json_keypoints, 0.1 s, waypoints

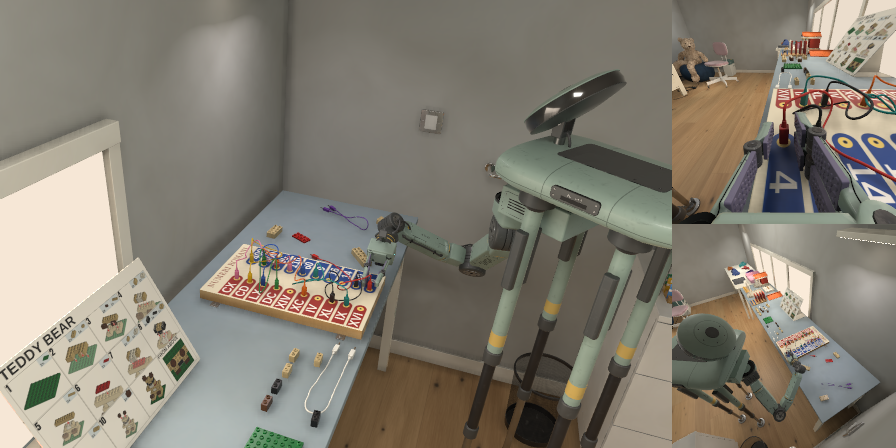R 446 329 840, -54 79 -28, 83 56 1, 26. Base. Camera -530 1322 1749, 67 -57 -47, -62 -78 7
{"arm": {"points": [510.8, 234.2, 874.2, 427.1, 316.3, 840.1, 465.1, 342.3, 840.3]}, "base": [0.0, 0.0, 0.000]}

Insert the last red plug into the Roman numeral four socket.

{"arm": {"points": [511.3, 234.0, 873.7, 427.1, 315.8, 839.8, 465.3, 342.1, 840.0]}, "base": [-0.5, -0.2, 0.000]}
